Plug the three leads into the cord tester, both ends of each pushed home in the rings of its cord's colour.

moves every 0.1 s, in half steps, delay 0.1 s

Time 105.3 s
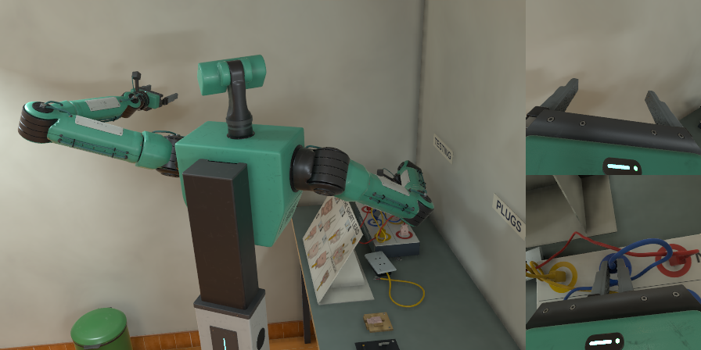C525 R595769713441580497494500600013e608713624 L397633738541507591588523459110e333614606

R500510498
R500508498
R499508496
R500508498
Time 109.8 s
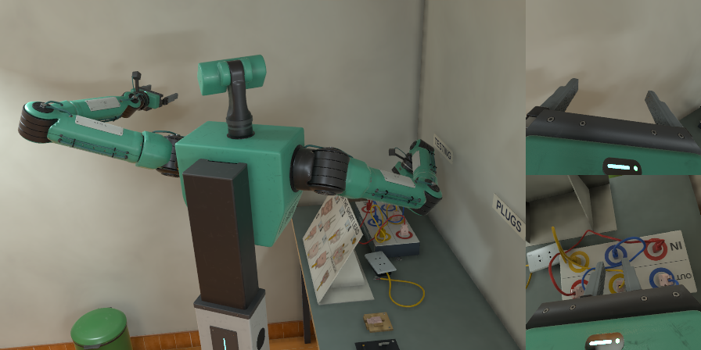C525 R606748713441580497495500600028e614703625 L397633738541507591588523459110e333614606

R509448484502500481530
R513442475501500477500
R518440463501500475500
R521448456501500475500
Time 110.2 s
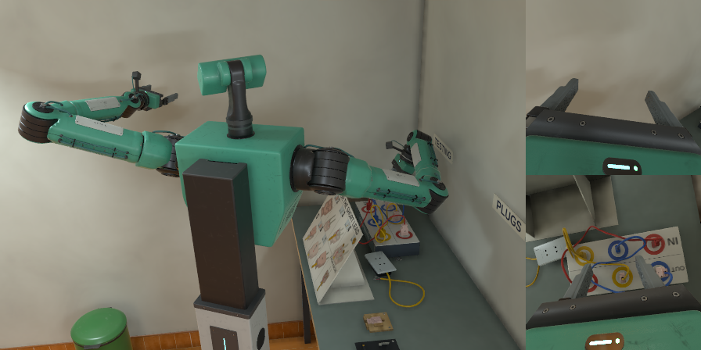C525 R608738710452588498495500600070e619699620 L397633738541507591588523459110e333614606

R517460459502500481500
R512472471501500487500
R505484485
hold
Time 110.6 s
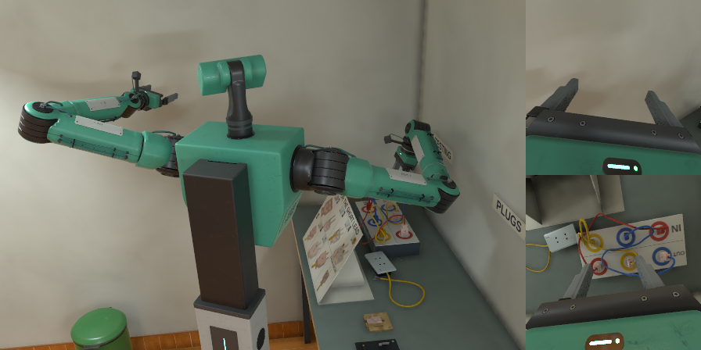C525 R612729702465594499495500600070e624695612 L397633738541507591588523459110e333614606

R500498498
hold
R500500492500498498465
R505504468501496496500
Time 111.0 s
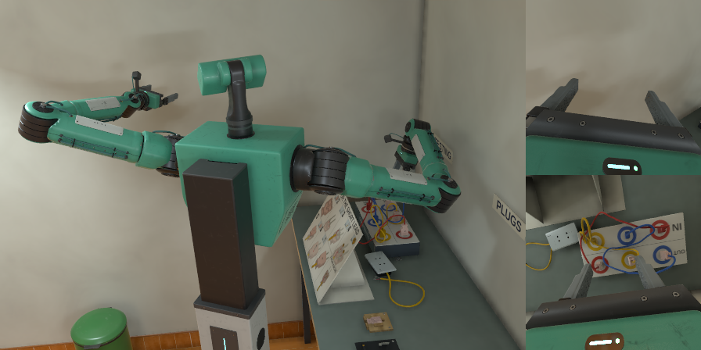C525 R612728702466594498495500600070e624695612 L397633738541507591588523459110e333614606

R511510440502492491500
R517514414502480483500
R522518399504468472500
R524518396507462468500
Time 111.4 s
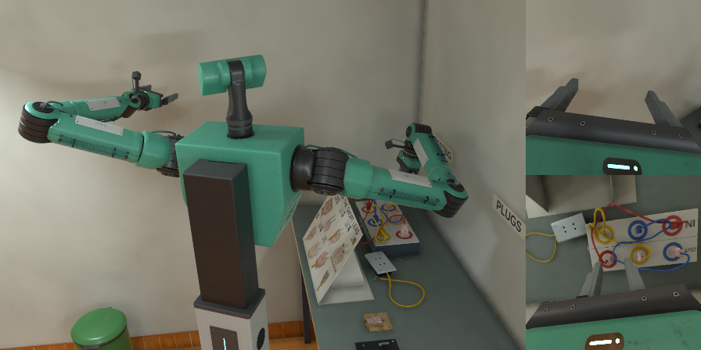C525 R614731691473596497487500599035e627694601 L397633738541507591588523459110e333614606

R524518400511462467500
R523518402513460466500
R521520405515460466500
R518522408517462467500
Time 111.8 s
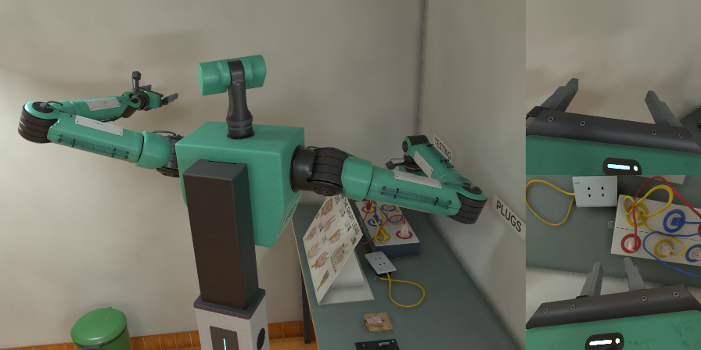C525 R619735669499600500459499591035e632686577 L397633738541507591588523459110e333614606

R517528410520460471500
R510536416522460472500
R503544421525460474500
R498550427527460475500
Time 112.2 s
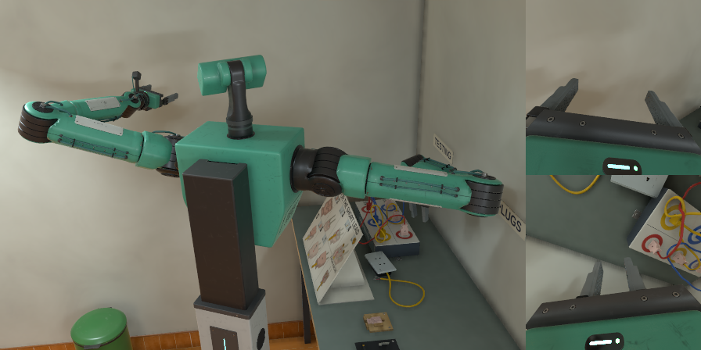C525 R623741650520596518434500575035e631665553 L397633738541507591588523459110e333614606

R495552431528462477500
R493546440527466482500e483444471
R493540450524470486500
R494536456522472489500
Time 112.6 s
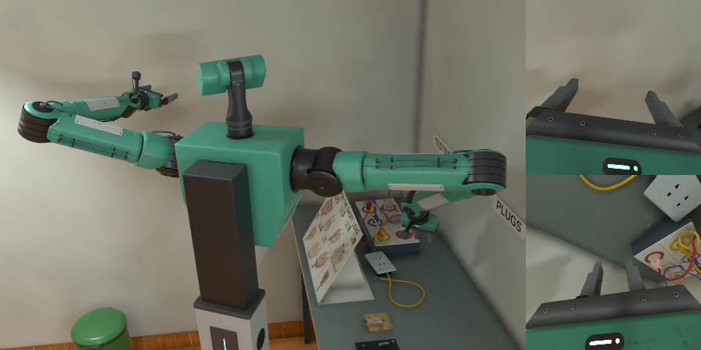C525 R622752635527587542416500554035e627645544 L397633738541507591588523459110e333614606

R493536459521474491500
R492534465521476491500
R492534467519478492500
R492538467519478494500
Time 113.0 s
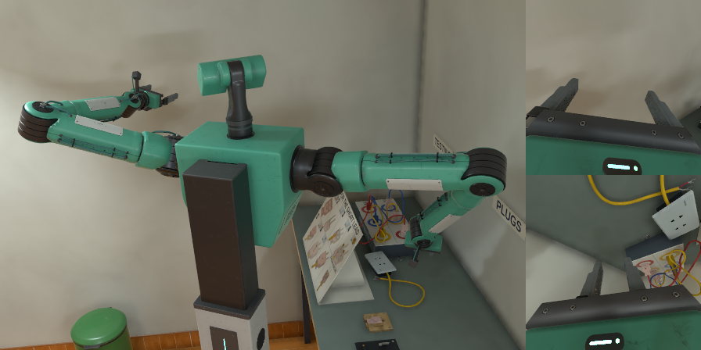C525 R620760626523577560407500536035e625644540 L397633738541507591588523459110e333614606

R492550465519478494500
R492560465519478494500
R491570471516482496500
R493582479508490500500
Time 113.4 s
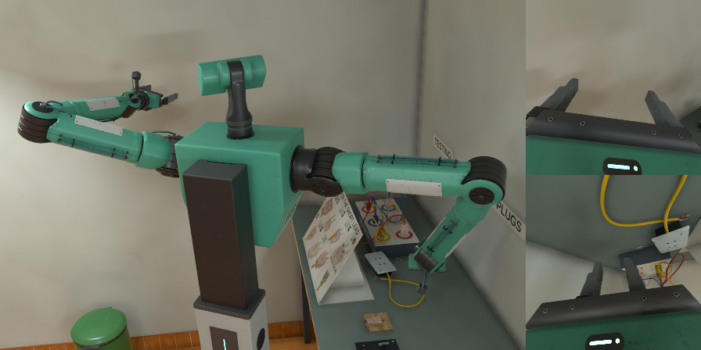C525 R619771619516567573402500521035e627651541 L397633738541507591588523459110e333614606

R495580487
R498560492
R499540494500500498500
R499526496
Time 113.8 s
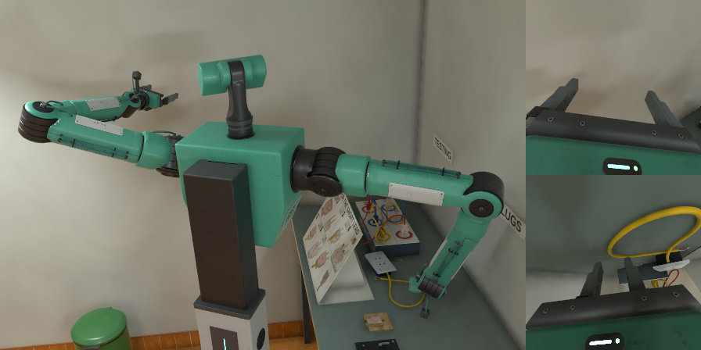C525 R618787615512564576401499516035e629665548 L397633738541507591588523459110e333614606

R500516498
hold
hold
hold
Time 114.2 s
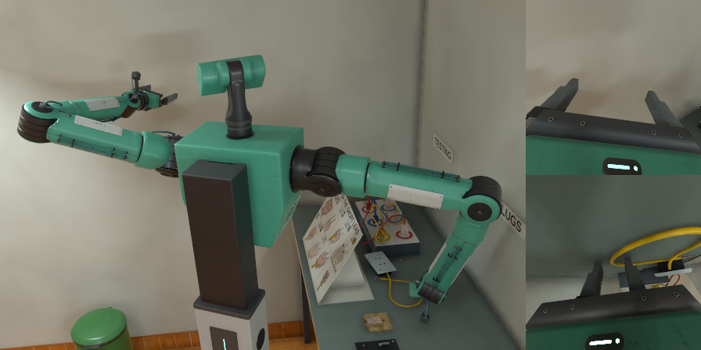C525 R618790615513563576401500516035e629668549 L397633738541507591588523459110e333614606

R500508498498500500496
hold
R500508500498500500496
hold
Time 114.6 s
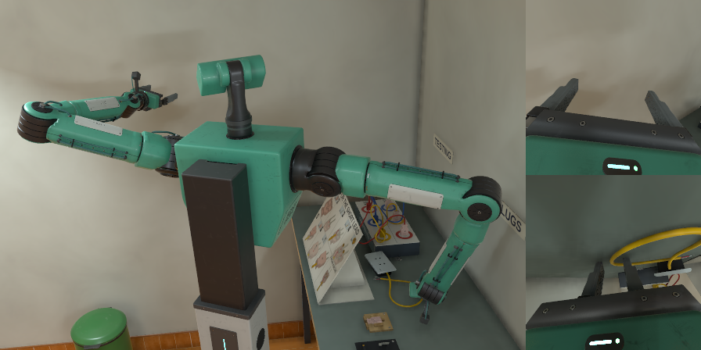C525 R618790615513563577401500516030e629668549 L397633738541507591588523459110e333614606

R500508500498500500496
hold
R500508500496500501496
hold
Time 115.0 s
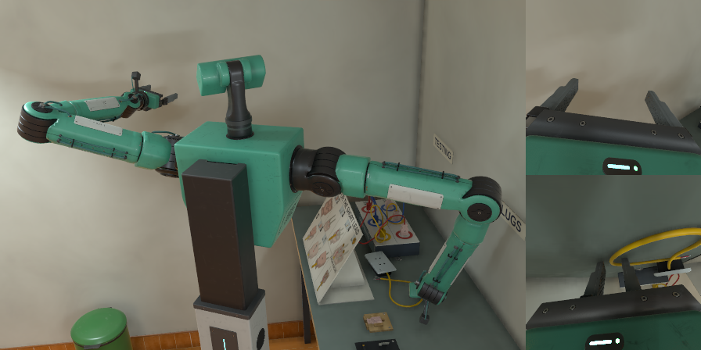C525 R618790615513563577401500516024e629668549 L397633738541507591588523459110e333614606

R502508500498500500496
hold
R502508500498500500496
hold
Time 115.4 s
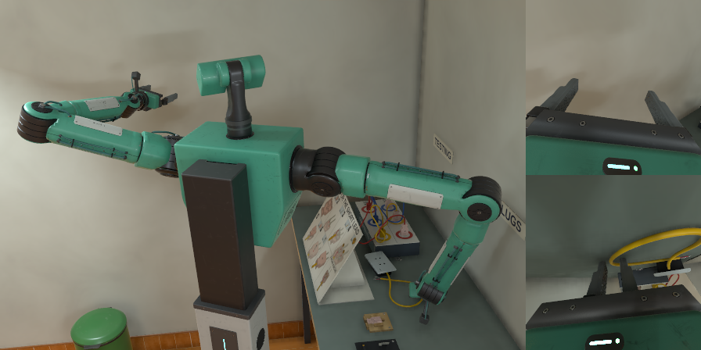C525 R618790615513563577401500516018e629668549 L397633738541507591588523459110e333614606

R500508500498500500496
hold
R500508500496500501496
hold
